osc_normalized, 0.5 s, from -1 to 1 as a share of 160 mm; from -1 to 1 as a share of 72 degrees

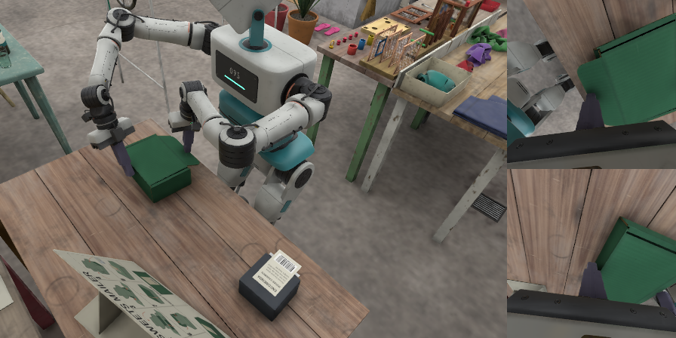R 511 -87 871, -2 38 -93, -98 -20 -6, 0. L 298 -71 870, 3 -18 -98, 96 -26 8, 0. Base. Camera 774 745 1722, -50 -50 -71, -75 66 6

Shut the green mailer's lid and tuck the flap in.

[-0.018, 0.006, 0.003, 0.000, 0.000, 0.003, 1.00, 0.130, 0.001, -0.054, -0.056, -0.027, 0.009, 1.00, 0.000, 0.000, 0.000]
